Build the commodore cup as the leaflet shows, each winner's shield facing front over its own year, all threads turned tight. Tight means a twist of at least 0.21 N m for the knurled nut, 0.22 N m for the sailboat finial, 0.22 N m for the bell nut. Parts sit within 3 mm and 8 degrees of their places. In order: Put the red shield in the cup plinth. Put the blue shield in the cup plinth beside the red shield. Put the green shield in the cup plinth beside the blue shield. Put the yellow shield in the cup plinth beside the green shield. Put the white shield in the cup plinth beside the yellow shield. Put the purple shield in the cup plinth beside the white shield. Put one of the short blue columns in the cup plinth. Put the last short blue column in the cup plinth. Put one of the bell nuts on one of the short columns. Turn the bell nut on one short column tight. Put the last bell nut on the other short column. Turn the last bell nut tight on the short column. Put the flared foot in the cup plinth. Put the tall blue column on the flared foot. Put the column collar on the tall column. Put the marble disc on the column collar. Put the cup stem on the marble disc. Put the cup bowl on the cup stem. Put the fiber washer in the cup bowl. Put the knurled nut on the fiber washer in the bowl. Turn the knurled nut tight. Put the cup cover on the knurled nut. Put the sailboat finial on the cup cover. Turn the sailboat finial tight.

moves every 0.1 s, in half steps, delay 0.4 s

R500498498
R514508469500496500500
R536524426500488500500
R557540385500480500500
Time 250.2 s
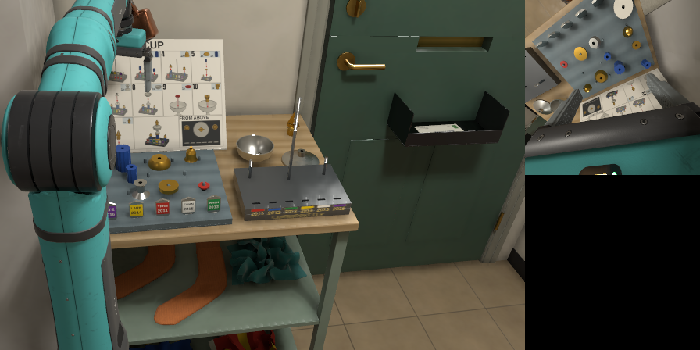C534 R435639525500600500400500505110

R566548364502476500500
R569552360500476500500
R568552359500476500500
R568552359500476500500
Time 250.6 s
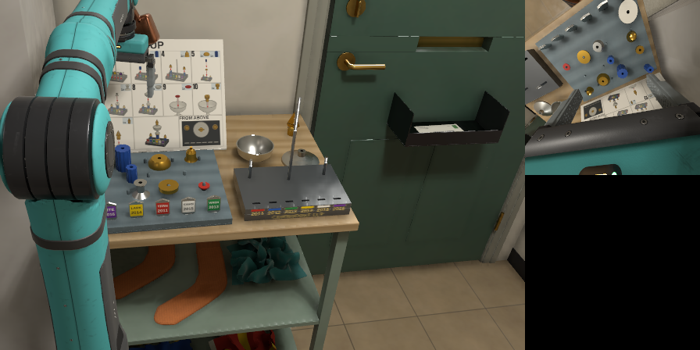C534 R440643516500600500400500500110

R567550360500476500500
R555540387500482498500
R533524431
hold
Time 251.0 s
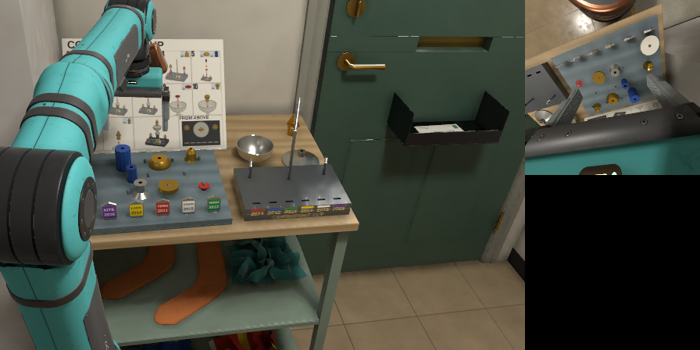C534 R451652493499600500401499486110

hold
hold
hold
hold
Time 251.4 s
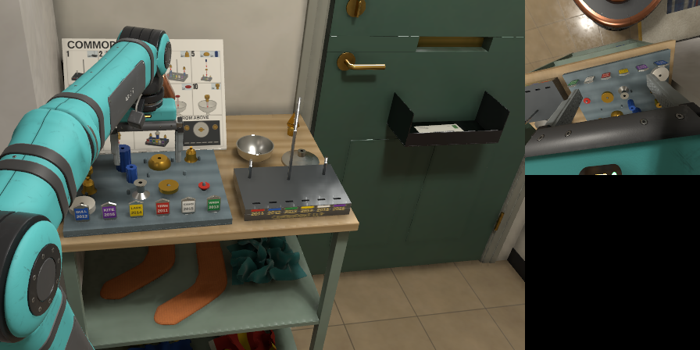C534 R458657479500600501402500478110

hold
R500496498
hold
R501496496
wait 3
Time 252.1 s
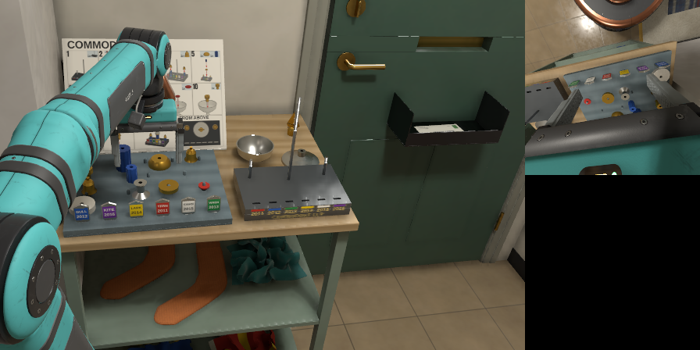C534 R458657479500600500402500478110

hold
E507490
E523465
E546431
E566401
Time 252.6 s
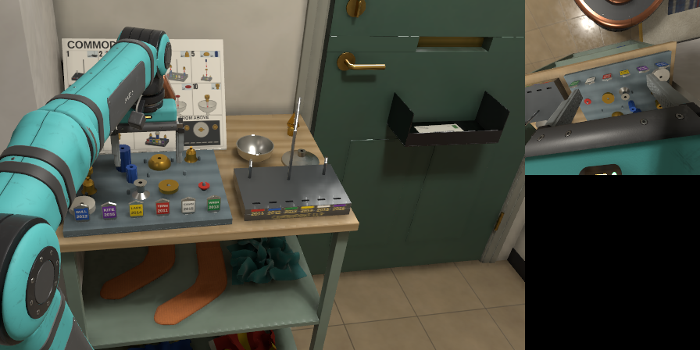C534 R458657478500600500402500478110

E576386
E573391
E557415
hold
